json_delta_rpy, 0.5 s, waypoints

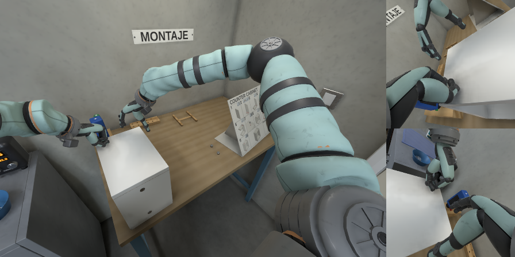R 558 -137 251, 1 1 -100, 76 65 2, 81, tips 13 -10 103, 20 88 104, 5 89 105. L 566 -18 210, 0 -1 -100, -56 83 -1, 0, tips 29 -54 84, 18 -35 53, 4 -34 54. Base. Head -35 35. Camera 89 -51 583, 64 -47 -61, -58 -82 3

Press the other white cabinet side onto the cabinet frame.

{"right": {"position": {"x": -7.1, "y": -66.8, "z": -4.6}, "rotation": {"roll": 0.1, "pitch": 0.0, "yaw": -11.4}, "grip": 0.56, "thumb": {"thumb_x": 0.2, "thumb_y": 24.2, "thumb_z": 1.3}, "index": {"index_x": 0.0, "index_y": -21.6, "index_z": 1.3}, "middle": {"middle_x": 0.0, "middle_y": -21.0, "middle_z": 0.0}}, "left": {"position": {"x": -1.9, "y": 2.0, "z": -12.7}, "rotation": {"roll": 0.8, "pitch": 0.3, "yaw": 0.0}, "thumb": {"thumb_x": 1.1, "thumb_y": 19.0, "thumb_z": 14.9}, "index": {"index_x": 0.0, "index_y": -0.3, "index_z": 0.7}, "middle": {"middle_x": 0.8, "middle_y": 0.0, "middle_z": -0.5}}, "base": {"forward": -0.1, "left": 0.0, "turn_left": 0.0}, "head": {"pan": 0.1, "tilt": 0.0}}
